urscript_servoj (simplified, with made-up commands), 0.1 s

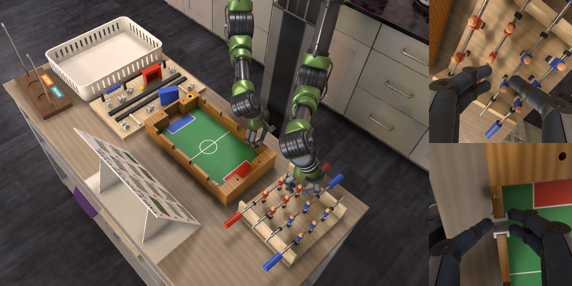R joints -47 38 45 34 -103 46, 427 257 933, 4 16 -99, 100 -2 3, 19, tips 0 -18 145, 12 18 146, -12 18 146. L joints 28 28 78 -36 -103 -104, 537 524 1021, -1 -10 -99, -41 91 -9, 23, tips 0 21 145, 12 -20 147, -12 -20 147. Torso joints 763. Base. Camera 1176 780 2056, -43 -44 -78, -72 69 1
right: servoj([-0.8236, 0.6684, 0.7848, 0.5875, -1.7962, 0.8107])
right: rq_move(216)
right: set_thumb([0.000, -0.018, 0.145])
right: set_index([0.012, 0.018, 0.146])
right: set_middle([-0.012, 0.018, 0.146])
left: servoj([0.4912, 0.4883, 1.3662, -0.6295, -1.7974, -1.8186])
left: rq_move(208)
left: set_thumb([0.000, 0.021, 0.145])
left: set_index([0.012, -0.020, 0.147])
left: set_middle([-0.012, -0.020, 0.147])
set_torso([0.763])
set_base([0.000, 0.000, 0.0000])

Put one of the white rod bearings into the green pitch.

right: servoj([-0.8241, 0.6707, 0.7847, 0.5878, -1.7974, 0.8122])
right: rq_move(205)
right: set_thumb([0.000, -0.021, 0.145])
right: set_index([0.012, 0.020, 0.146])
right: set_middle([-0.012, 0.020, 0.146])
left: rq_move(207)
left: set_thumb([0.000, 0.021, 0.146])
set_base([0.000, 0.000, -0.0001])
